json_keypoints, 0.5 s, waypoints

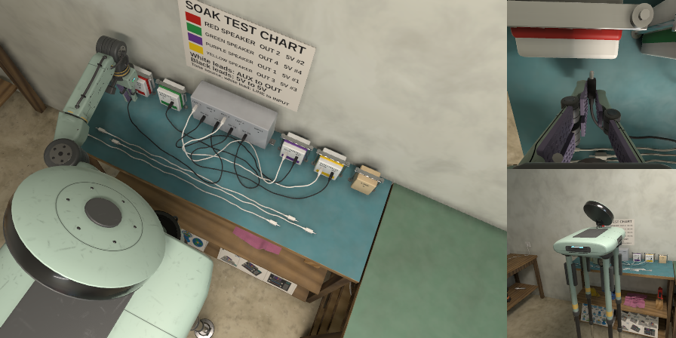R 672 425 65, 3 0 -100, 3 -100 1, 10. Base. Camera 87 -270 1225, 41 13 -90, 44 -90 7
{"arm": {"points": [668.3, 425.7, 184.5, 671.6, 440.0, 64.5, 672.7, 410.3, 64.6]}, "base": [0.0, 0.0, 0.000]}

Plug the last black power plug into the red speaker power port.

{"arm": {"points": [679.5, 425.2, 183.0, 683.4, 435.4, 63.1, 684.1, 415.4, 63.1]}, "base": [0.1, -0.5, 0.000]}
